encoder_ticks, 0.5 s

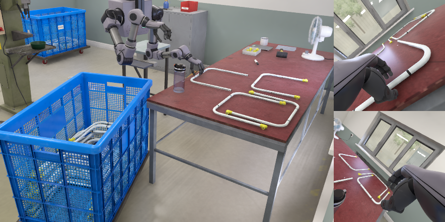R joints 44 12 124 44 -102 -2, 569 -200 1095, 38 26 -89, 73 51 46, 40, tips 15 19 125, 23 74 125, 5 74 125, -13 75 121, -34 75 110. L joints -15 3 121 -10 -55 16, 440 313 723, 27 6 -96, -94 -19 -28, 37, tips 15 -18 124, 23 -70 125, 5 -70 125, -13 -71 122, -34 -75 109. Torso joints 325. Base. Camera 1922 -1559 1522, -63 65 -43, 71 71 3
2554,2187,3454,2547,892,2030,40,15,19,125,23,74,125,5,74,125,-13,75,121,-34,75,110,1882,2085,3428,1935,1422,2227,37,15,-18,124,23,-70,125,5,-70,125,-13,-71,122,-34,-75,109,325,0,0,2048

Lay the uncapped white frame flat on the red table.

2554,2187,3454,2548,892,2030,40,15,19,124,22,74,125,5,73,125,-13,74,122,-34,75,110,1918,2092,3544,1945,1305,2207,38,15,-19,124,22,-73,125,5,-73,125,-13,-73,122,-34,-74,109,325,0,0,2048
